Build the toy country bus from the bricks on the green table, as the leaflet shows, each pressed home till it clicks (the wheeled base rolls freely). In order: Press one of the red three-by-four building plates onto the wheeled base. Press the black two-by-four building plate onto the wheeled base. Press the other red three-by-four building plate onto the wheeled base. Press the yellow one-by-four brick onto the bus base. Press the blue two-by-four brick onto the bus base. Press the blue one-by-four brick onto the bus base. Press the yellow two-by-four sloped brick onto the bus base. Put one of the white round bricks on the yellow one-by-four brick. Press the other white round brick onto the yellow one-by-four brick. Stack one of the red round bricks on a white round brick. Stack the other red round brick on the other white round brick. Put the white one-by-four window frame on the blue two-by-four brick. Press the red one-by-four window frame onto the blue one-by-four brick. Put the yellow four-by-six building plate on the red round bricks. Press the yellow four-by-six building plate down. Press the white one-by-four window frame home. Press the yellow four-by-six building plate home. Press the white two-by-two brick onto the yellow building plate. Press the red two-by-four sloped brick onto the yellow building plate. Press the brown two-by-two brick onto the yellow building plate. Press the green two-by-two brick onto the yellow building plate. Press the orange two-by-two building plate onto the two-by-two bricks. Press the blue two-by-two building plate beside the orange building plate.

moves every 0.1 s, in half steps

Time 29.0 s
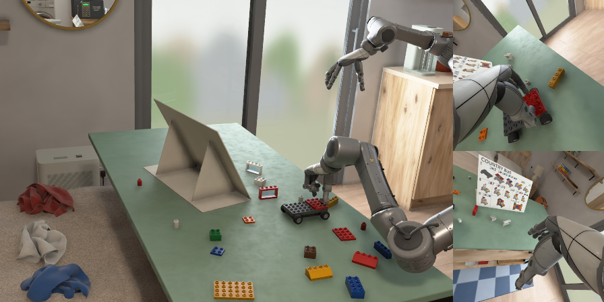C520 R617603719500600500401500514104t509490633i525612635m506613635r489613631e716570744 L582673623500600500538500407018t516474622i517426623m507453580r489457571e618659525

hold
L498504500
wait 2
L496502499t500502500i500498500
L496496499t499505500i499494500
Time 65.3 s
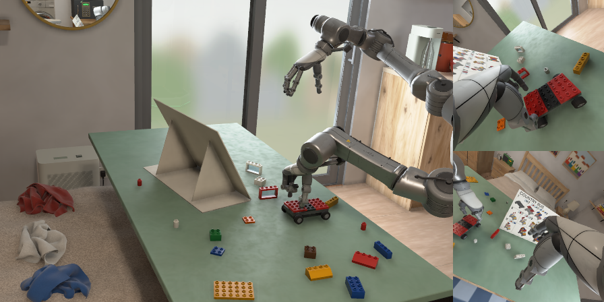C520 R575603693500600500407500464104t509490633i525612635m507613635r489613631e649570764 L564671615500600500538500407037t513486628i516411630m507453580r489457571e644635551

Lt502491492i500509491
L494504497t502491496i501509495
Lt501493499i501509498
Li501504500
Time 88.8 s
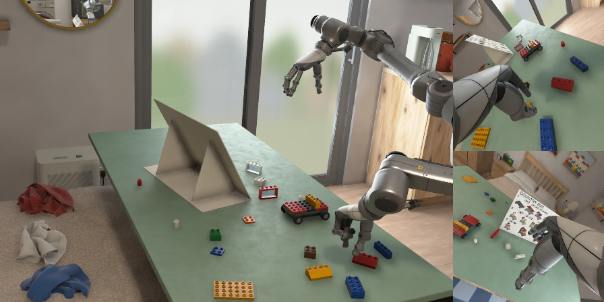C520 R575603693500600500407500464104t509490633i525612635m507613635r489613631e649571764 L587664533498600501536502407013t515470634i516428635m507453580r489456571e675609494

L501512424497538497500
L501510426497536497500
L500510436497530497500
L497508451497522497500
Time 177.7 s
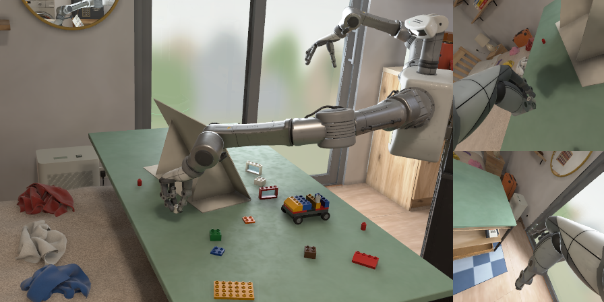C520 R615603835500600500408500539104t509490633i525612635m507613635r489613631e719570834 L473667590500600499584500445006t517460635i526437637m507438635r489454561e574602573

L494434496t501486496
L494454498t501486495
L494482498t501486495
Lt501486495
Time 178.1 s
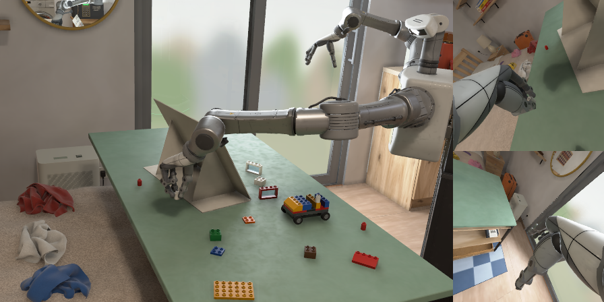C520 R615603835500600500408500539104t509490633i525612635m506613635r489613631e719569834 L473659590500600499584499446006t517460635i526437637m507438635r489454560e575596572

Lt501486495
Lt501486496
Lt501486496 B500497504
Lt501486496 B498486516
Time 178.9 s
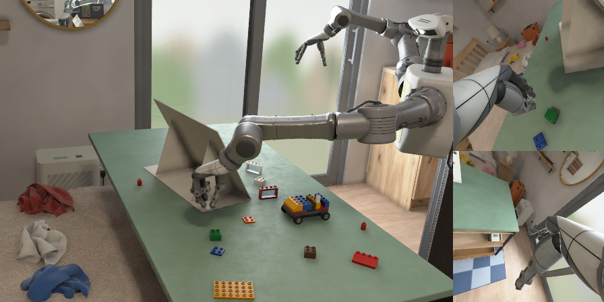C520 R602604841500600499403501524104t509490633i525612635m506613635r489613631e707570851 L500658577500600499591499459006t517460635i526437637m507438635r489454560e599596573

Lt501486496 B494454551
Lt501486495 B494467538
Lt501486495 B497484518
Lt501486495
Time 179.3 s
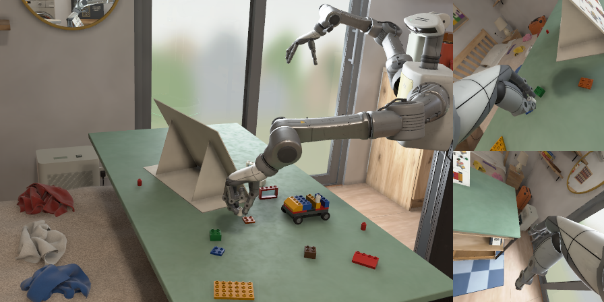C520 R595603841500600500401500515104t509490633i525612635m507613635r489613631e695569866 L519658568500600500595500468006t517460635i526437637m507438635r489454560e622596576

Lt501486496
Lt501486496
Lt501486496
Lt501486495
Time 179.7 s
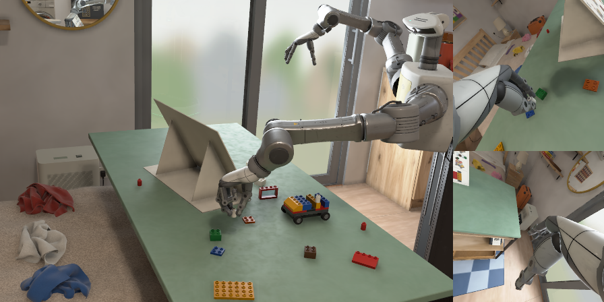C520 R593604841501600500401501515104t509490633i525612635m507613635r489613631e695570865 L515659569501600500594499467006t517460635i526437637m507438635r489454560e618596576

Lt501486495
Lt501486495i498511496
Lt501486496
Lt501486496
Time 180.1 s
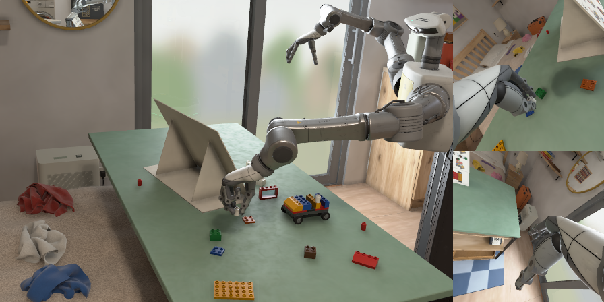C520 R595603841500600500401500515104t509490633i525612635m507613635r489613631e695569865 L516659569500600500595500467006t517460635i527438636m507439635r489454560e619596576

Lt501486495
R499500498 L502502500500504500500t501485495
L512498509500510500500t501485495
L524494520500520500500t501486495
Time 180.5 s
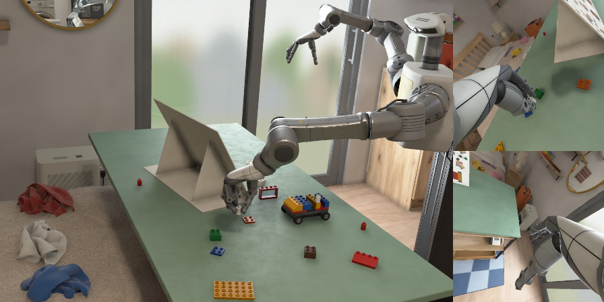C520 R595603841500600500401500515104t509490633i525612635m507613635r489613631e696569865 L518658571500600500593500464006t517460635i527438636m507439635r489454560e621595576

L535490533502530500500t501486495
L542486539502536500500t501484495
L547484544502538499500t502482494i497511496m500506498
L549486545502538499500t502480493i497512495m499506497
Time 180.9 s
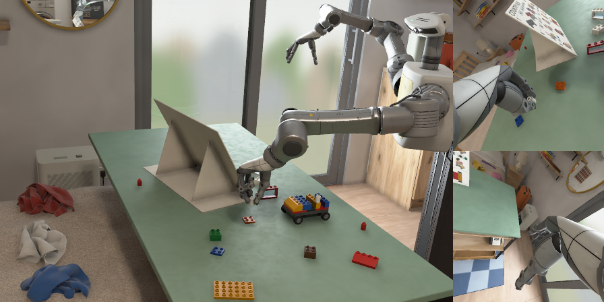C520 R595603841500600500401500515104t509490633i525612635m506613635r489613631e695569865 L528654580500600500580500440006t517460635i527438636m507439635r489454560e628591572

L549484547502540499500t502481493
L549486547502540499500t502481493
L549486547502540499500t502481494
L551488545502540499500t502481494
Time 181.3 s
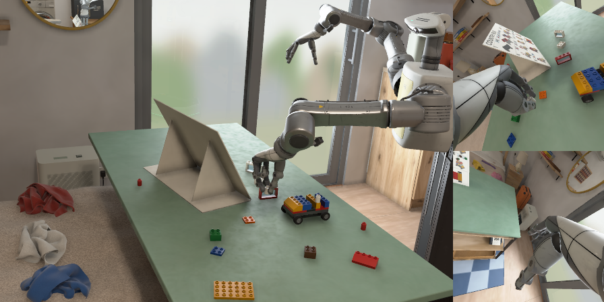C520 R595603841500600500401500515104t509490633i525612635m507613635r489613631e695569865 L540650591499600500560500420005t517460635i527437636m506439635r489454560e634587570

L550488547502540499500t502481494
L549490547502540499500t502481493i497513495
L549490547503540497500t501482493
L550494547503538497500t501482493
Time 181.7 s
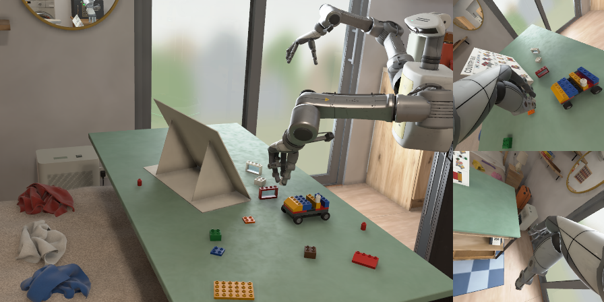C520 R595603841500600500401500515104t509490633i525612635m506613635r489613631e695569865 L551647601499600500534501406005t517459635i527437636m506439634r489454560e638584569

L550496547502538499500t501482493
L550498549502540499500t501482494i496514495
L550502547502540499500t501482494
L550508549503540497500t501482494
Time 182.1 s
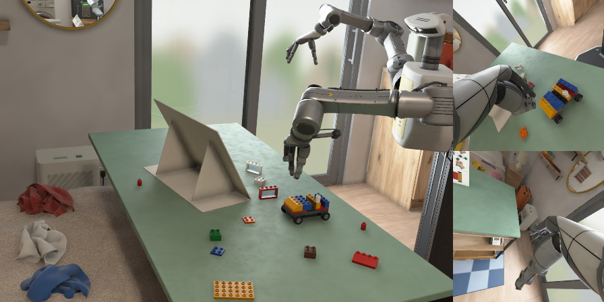C520 R595603841500600500401500515104t509490633i525612635m507613635r489613631e695569865 L563647612500600501507501400005t517459635i527437636m506440634r489454560e640582569

L550514549503540497500t501482493
L549522547500540498500t501482493m501505498
L544536541500540498500t501482493e500492502
L537548536502538499500t501482494
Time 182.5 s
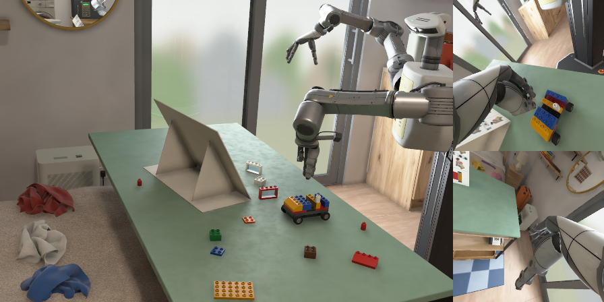C520 R595603841500600500401500515104t509490633i525612635m507613635r489613631e695569865 L573652622501600501477501403005t517459635i527437636m507439635r489454560e640582569

L523556524502536499500t501482494
L511558513502530499500t501484494m500504498
L503552505500518498500t500487496i497512496m500503499
L500538500500508498500t500487496
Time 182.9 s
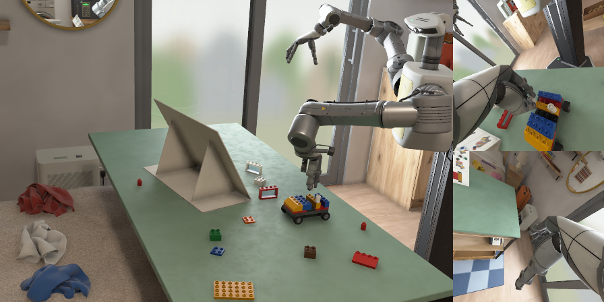C520 R594603841500600500401500515104t509490633i525612635m507613635r489613631e695569865 L576663625502600502460502408006t517460635i527437636m507439635r489454560e635587570

L499520498t500487496
Lt501486496
Lt501486496
Lt501486496
Lt501486496
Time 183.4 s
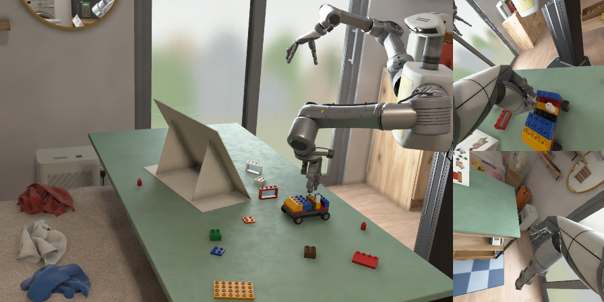C520 R595603841500600500401500515104t509490633i525612635m507613635r489613631e695569865 L576664625502600502460503408006t517460635i527437636m507439635r489454560e634588570

Lt501486496
Lt501486495
Lt501486495
Lt501486496
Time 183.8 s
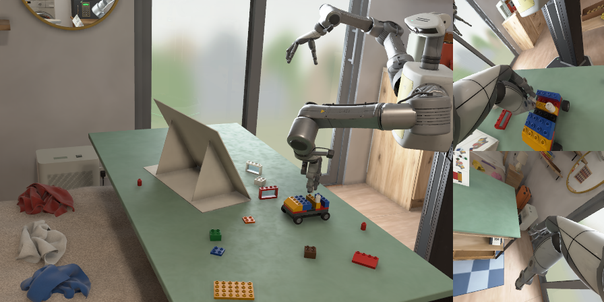C520 R595603841500600500401500515104t509490633i525612635m507613635r489613631e695569865 L576664625502600502460503408006t517460635i527437636m507439635r489454560e634588570

Lt501487496
Lt501486496
Lt501486496
Lt501486496
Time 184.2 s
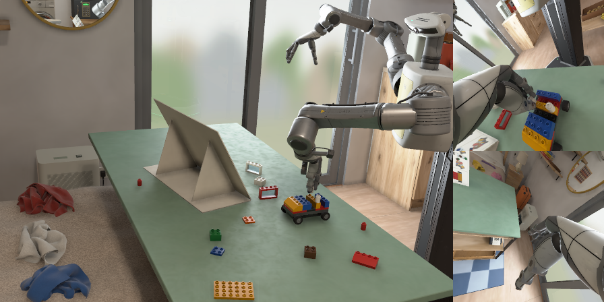C520 R595603841500600500401500515104t509490633i525612635m507613635r489613631e695569865 L576664625502600502460503408006t517460635i527437636m507439635r489454560e634588570

Lt501486495
L496506499t501486495
L493512502498500501500t501486495
L493516504497500503500t501487496
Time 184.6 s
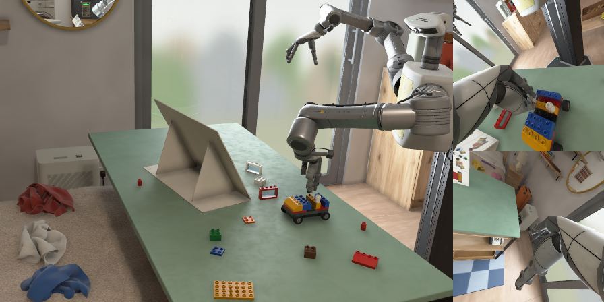C520 R595603841500600500401500515104t509490633i525612635m507613635r489613631e695569865 L576664625501600501460502408006t517460635i527437636m507439635r489454560e634589570

L495514503t501487496
L498512500t501487496
Lt501486496
L497508497t501486496
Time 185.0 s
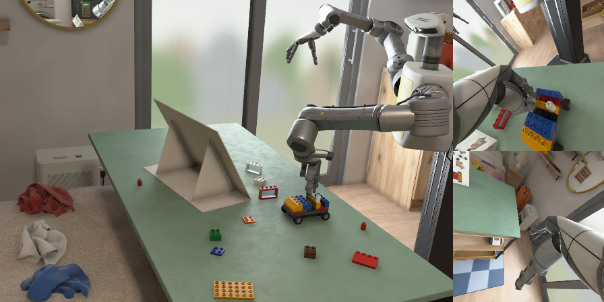C520 R595603841500600500401500515104t509490633i525612635m507613635r489613631e695569865 L576666626500600501460501408006t517460635i527437636m507439635r489454560e634590570

L497506495t501486496
Lt501486495
L497506497t501486495
L496506499t501486495
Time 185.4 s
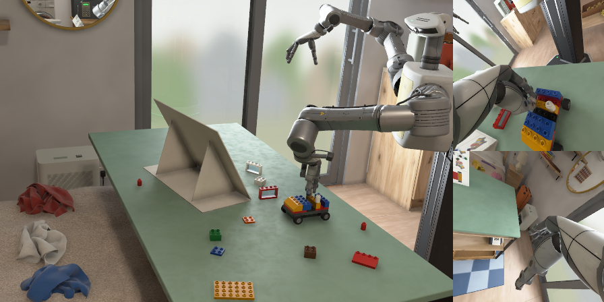C520 R595603841500600500401500515104t509490633i525612635m507613635r489613631e695569865 L576666625500600501460501408006t517460635i527437636m507439635r489454560e634590570

Lt501486495i496513495
L496506499t502484494m500504498
Lt502482494i496514495m500505498
L497508497t502481493
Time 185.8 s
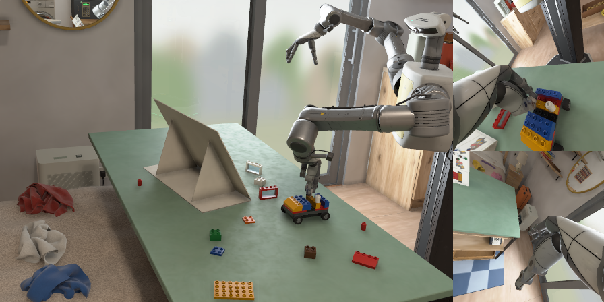C520 R595603841500600500401500515104t509490633i525612635m506613635r489613631e695569865 L576667626500600501460501408006t517460635i526437636m507439635r489454560e633590570

L497512497t502481493
L497514497t502481494
L497516497t502482494
L497516497t502481494
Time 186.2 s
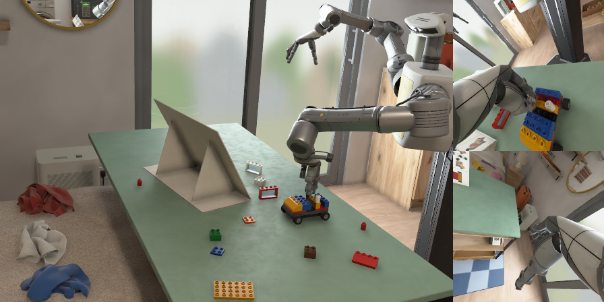C520 R595603841500600500401500515104t509490633i525612635m507613635r489613631e695569865 L576667625500600501460501408006t517460635i526437636m507439635r489454560e633590570

Lt502481493
Lt502481493
Lt502481493
L497514497t502481493
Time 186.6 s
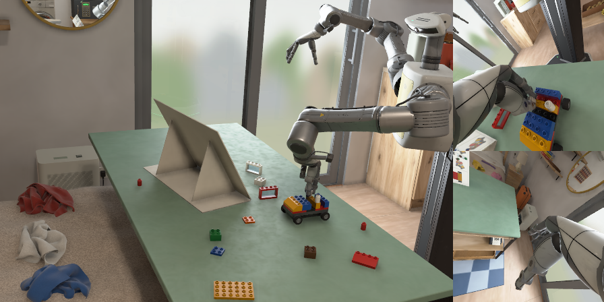C520 R595603841500600500401500515104t509490633i525612635m507613635r489613631e695569865 L576667625500600501460501408006t517460635i526437636m507439635r489454560e633590570

L497510497t502481493
L497508497t502481493
Lt502481493
R495502497 Lt502481493
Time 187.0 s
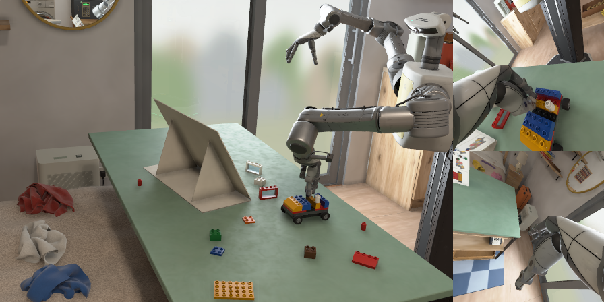C520 R595603841500600500401500515104t509490633i525612635m507613635r489613631e695570865 L576667625500600501460501408006t517460635i526437636m507439635r489454560e633590570

Lt502481493
Lt502481493
Lt502481493
Lt502481493
Lt501489497i498509497m500503499
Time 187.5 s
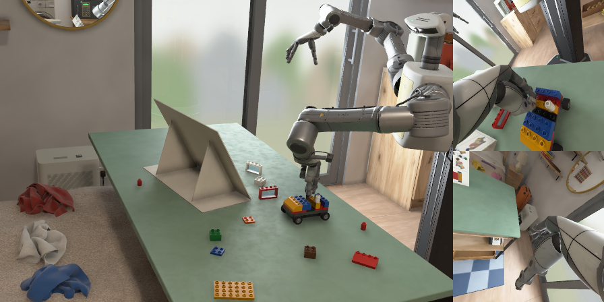C520 R595603841500600500401500515104t509490633i525612635m506613635r489613631e695570865 L576667625500600501460501408006t517460635i526437636m507439635r489454560e633590570

L497506497t500498500i500502500m500501500
Lt500501500i500499500m500499500
hold
L499506498i499499500m500498500
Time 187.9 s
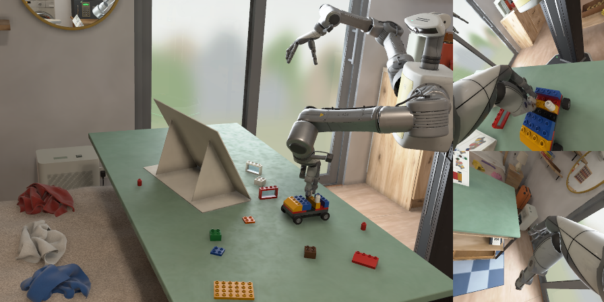C520 R594603841500600500401500515104t509490633i525612635m506613635r489613631e695570865 L576667625500600501460501408009t516462635i526435637m507439635r489454560e633590570

Lt500501499m500498500
L497494497t499504499i499496499m500495500
L497472497t499508499i500492499m500491500r500502504
L509456488t499509500i500492498m500489500r500501506
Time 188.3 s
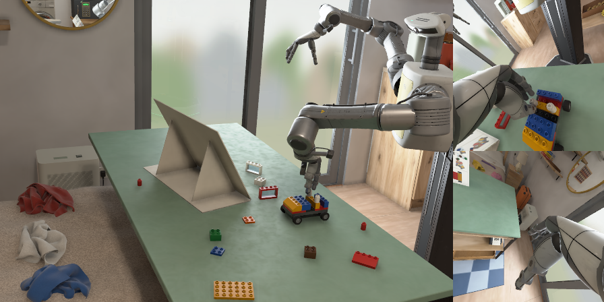C520 R594603841500600500401500515104t509490633i525612635m507613635r489613631e695569865 L576663625500600501460501408021t516468634i526429636m507431635r489455563e634589570

L541462465500506500500t499505500i500496499m500494500r500501507
L567474442500510500500m500499500r500501506
L580486431500510500500i500501500r500501505
L585496428500510498500
